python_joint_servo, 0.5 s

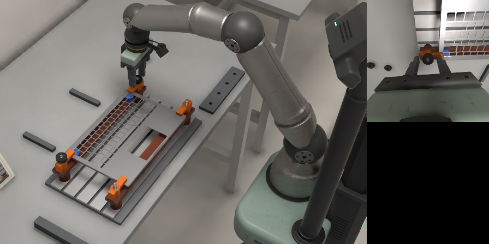R joints -21 28 -27 92 14 63 166, 576 12 100, 0 0 -100, -8 100 0, 46. Torso joints 447. Base. Camera -191 1128 1349, 32 -60 -73, -85 -52 5
arm.servo_j([-0.365, 0.495, -0.472, 1.606, 0.247, 1.102, 2.895])
arm.gripper.move(0.046)
torso.move(0.447)
base.move(0.000, 0.000, 0.000)

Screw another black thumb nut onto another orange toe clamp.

arm.servo_j([-0.200, 0.509, -0.394, 1.497, 0.205, 1.178, 2.389])
